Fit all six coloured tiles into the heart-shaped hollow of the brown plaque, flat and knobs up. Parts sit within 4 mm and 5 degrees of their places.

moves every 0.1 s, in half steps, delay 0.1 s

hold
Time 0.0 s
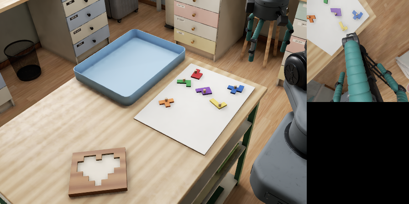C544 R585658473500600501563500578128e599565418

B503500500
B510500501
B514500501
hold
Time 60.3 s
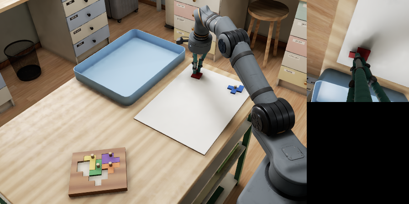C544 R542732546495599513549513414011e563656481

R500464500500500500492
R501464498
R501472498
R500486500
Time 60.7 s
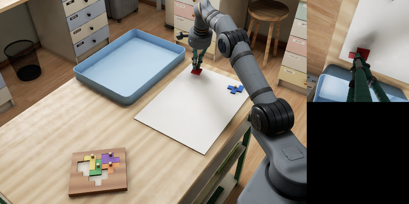C544 R542725546495599513549514414011e563655481

hold
hold
hold
R494498491500496500500
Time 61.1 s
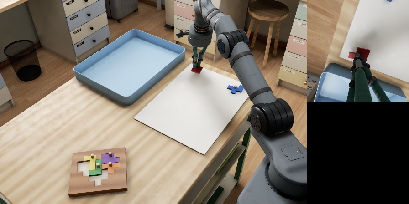C544 R542723547495599513549513414011e563656481

R484496480501490498500
R469492463502478497500
R455492445500468496500
R439490425499454494500
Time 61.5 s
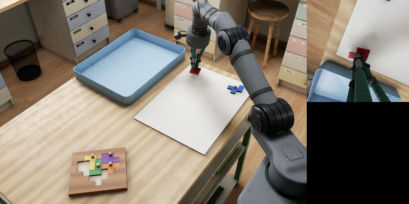C544 R538723542495599513557514419011e561649477

R427490410500442493500
R419492403500432493500
R421494402498428492500
R423496405498426492500
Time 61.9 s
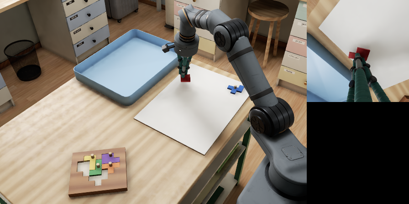C544 R523721524495599512585511449011e555637465

R427498410498426492500
R427498410500424493500
R427500413500426493500
R431500415500426493500
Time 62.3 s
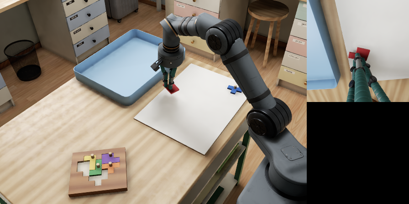C544 R506720504495599510600505504011e547632454

R431500418499426494500
R433502419499426494500
R433502419499426494500
R432502421500424496500
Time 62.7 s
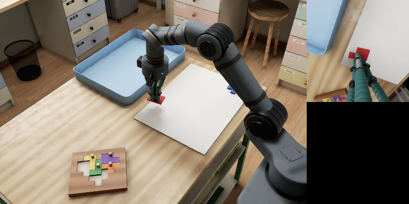C544 R491720486495600508582500557011e539631446

R434502422500426496500
R433502419499426497500
R430502420499426497500
R430504417499424497500
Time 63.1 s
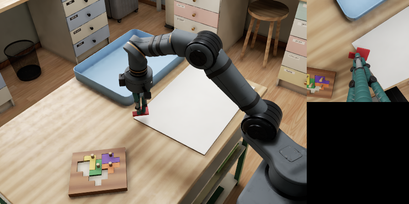C544 R476721469495600505539497592011e530633438

R428504416501424498500
R427504413501426498500
R424504411500424500500
R421506409500424500500
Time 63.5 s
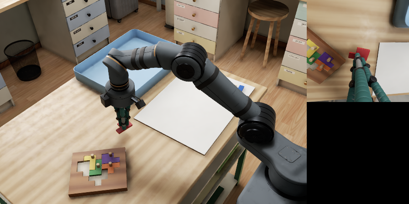C544 R460721450495600503482496598011e518637429

R420506406500426500500
R420506406503430499500
R422508407502436501500
R432508421502450501500
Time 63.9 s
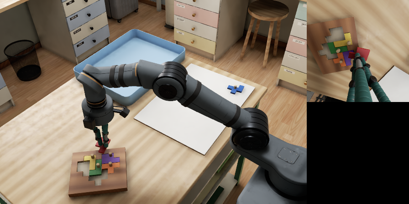C544 R443723429496600501433496574011e504645417

R446506439500462500500
R463504457499474502500
R476504475501486503500
R489500491501494503500
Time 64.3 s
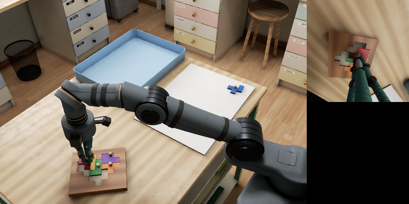C544 R431724415496600500414497550011e492656406

R497500498500498500500
hold
hold
hold
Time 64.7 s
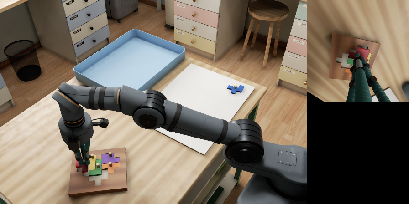C544 R430724414495600500412496548011e491658404

hold
R500504500
R498508499
R497512501503500499500
R497512501
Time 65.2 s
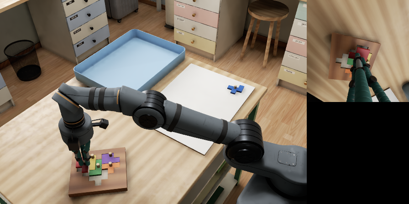C544 R430725414495600500412496548011e491658404

R500512500
R500510500
R500510500
R498510499
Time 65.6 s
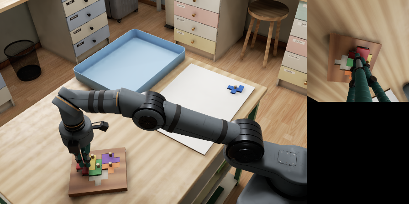C544 R430728414496600501412496548011e491659404

R500508500
R502504501
R502502501
hold
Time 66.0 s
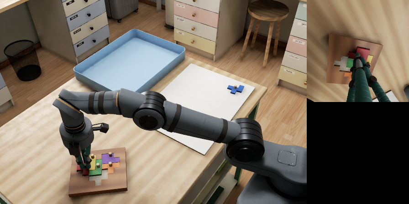C544 R430730414495600501412496548011e491659405

hold
R498500499
R497500498
hold
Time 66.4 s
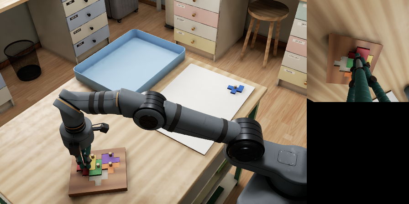C544 R429730414495600501412496548011e491659405

R500502500
hold
R502502501
R500504500
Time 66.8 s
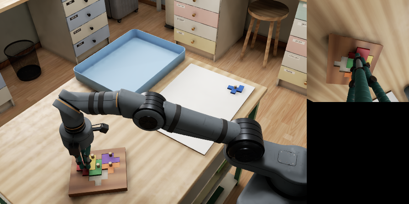C544 R429730414495600501412496548011e491659404

R500506500
R500508500
R500506500
hold
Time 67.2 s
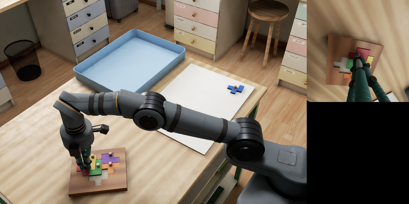C544 R429731414495600501412495548011e491659405

hold
R500502500500500500510
hold
hold
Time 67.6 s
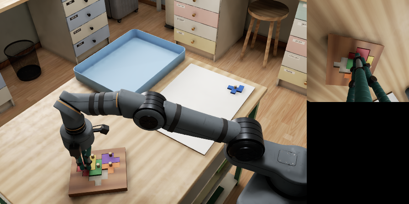C544 R429731414495600501412496548014e491659405

hold
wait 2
R500490500500500500506
R502476501
R507456507500504504500e519474512
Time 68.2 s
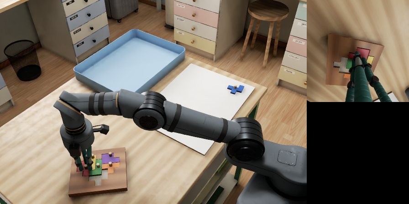C544 R429731414495600501412496548021e491659405

R515440517499506509500
R531430537496510517500
R544428550493512522500
R559426564493516529500
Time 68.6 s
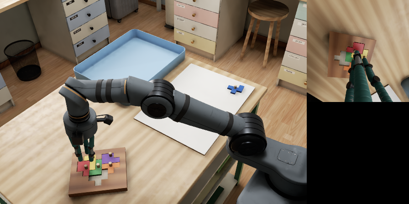C544 R433719418488599500415490552027e500649410

R566428571492518535500
R575434576492520538500
R577440580494522539500
R580448580495524534500
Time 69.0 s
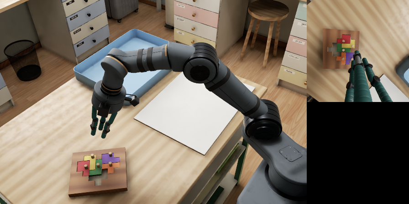C544 R446704433463593500427472563027e531630423

R583454582497522531500
R588462582499522528500
R592468583498524522500
R595474582498526515500
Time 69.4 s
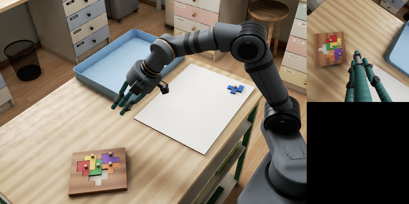C544 R465694450441581507449457574027e562620429

R596482580497526508500
R598490577497524501500
R601496576498526499500
R603502576497528501500
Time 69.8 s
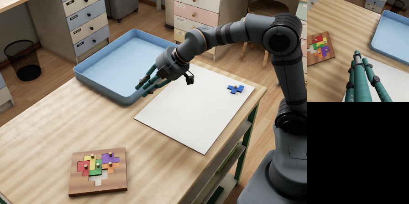C544 R486689468437576517468455583027e582616429

R604506571497526501500
R607512571497526498500
R608518569498526499500
R608524565498526499500
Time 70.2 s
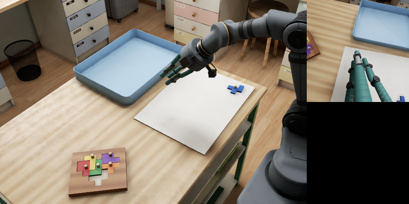C544 R509690483441576528486456589027e595614428

R610528561498526499500
R610532558496526495500
R611538557493526488500
R610544551484524480500
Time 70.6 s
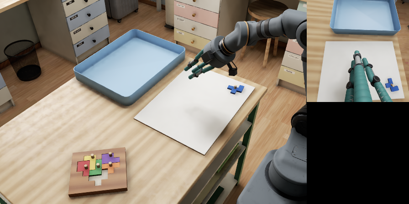C544 R533696497448577537503458591027e604614428

R610550547473524471500
R610556544468524465500e478522567
R611560542464522460500
R608564539461520461500
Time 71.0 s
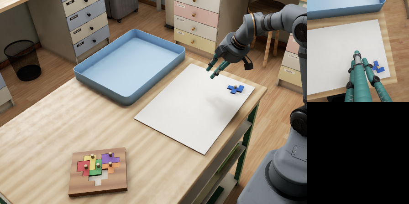C544 R557706507470591529513473596027e603617437

R596566535462518466500
R576564525470516473500
R557558518478512479500
R534544510489506488500
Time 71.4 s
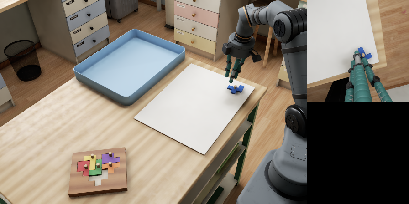C544 R578720514494600505522496598027e598626457

R513530506
R504514500
R502504501501500498500
hold
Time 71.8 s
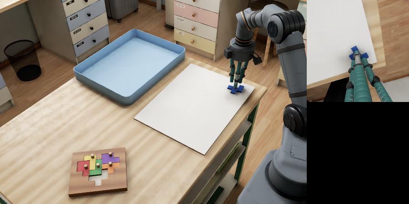C544 R582727516499600500524500597027e597631463

hold
R500516500501500498494
R501528498
R500528500
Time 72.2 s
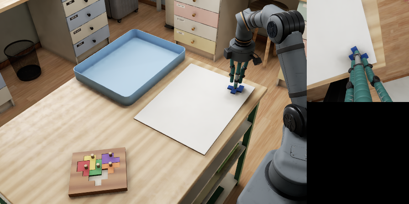C544 R582729516500600500524500597025e596631464

R500518500
R498508499
hold
R500500500
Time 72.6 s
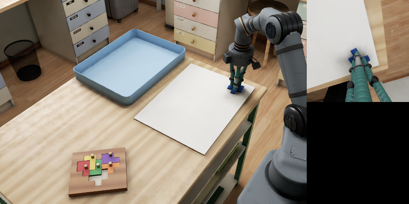C544 R582733516500600500524500597021e596633465

R500500500500500500487
hold
hold
hold
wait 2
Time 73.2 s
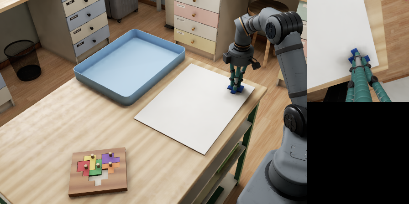C544 R582733516500600500524500597014e596633465

hold
hold
R500500500500500500495
hold
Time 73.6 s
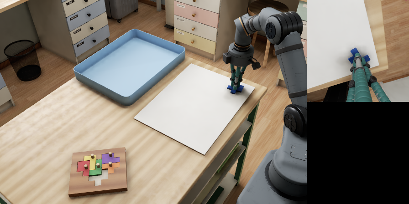C544 R582733516500600500524500597011e596633465

R500498500
R500492500
R500480500
R500468500
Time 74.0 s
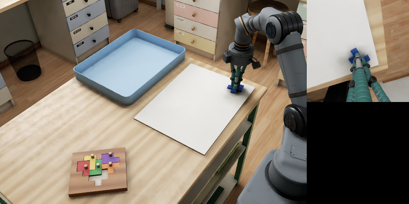C544 R582732516500600500524500597011e596632465

R500462500
R500466500
R500478500
R500492500
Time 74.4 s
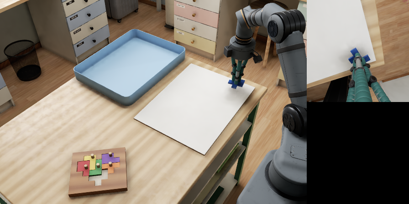C544 R582724516500600501524499597011e596630462

hold
hold
R492498495
R479496484500498500500
R461494468500496500500
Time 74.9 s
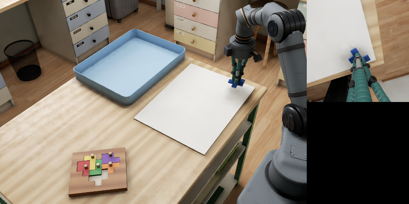C544 R582724515500600500524500597011e596629462

R444492454500494500500
R425492440500492500500
R409492427497492501500
R400492419497490501500e459486460
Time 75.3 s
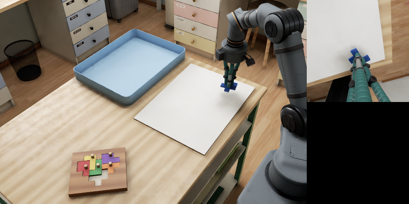C544 R570722506500600501520499598011e591625456

R398492418498488499500e458490461
R398494418500488500500
R395498419499488502500
R397500420497488501500
